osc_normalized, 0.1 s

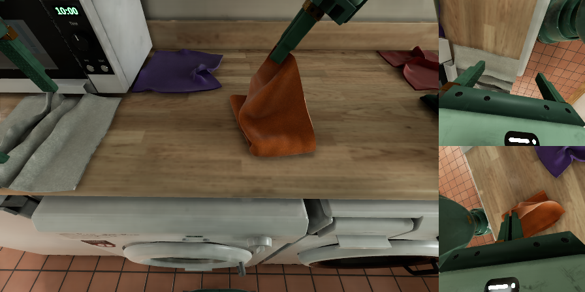R 501 -97 1103, 0 47 -88, 98 -15 -8, 3. L 372 254 1086, 11 0 -99, -99 1 -11, 108. Base. Head 0 52. Camera 196 0 1243, 62 0 -78, 0 -100 0

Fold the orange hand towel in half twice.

[-0.010, -0.002, 0.006, -0.001, -0.027, 0.058, 0.99, 0.000, 0.000, 0.000, 0.000, 0.000, 0.000, -0.97, 0.000, 0.000, 0.000, 0.000, 0.000]
